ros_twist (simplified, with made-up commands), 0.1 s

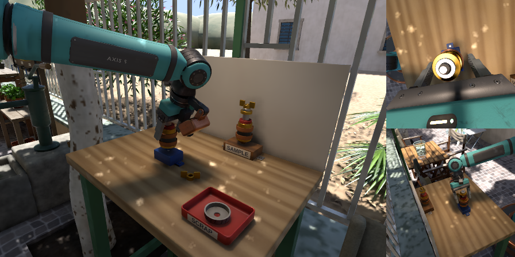R 604 120 100, -16 39 -91, 93 37 0, 80. Camera 369 -516 366, 42 84 -35, 90 -45 2

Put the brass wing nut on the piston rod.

twist: {linear: {x: 0.010, y: -0.023, z: 0.054}, angular: {x: -0.08, y: -0.03, z: 0.09}}
gripper: {position: 0.080}
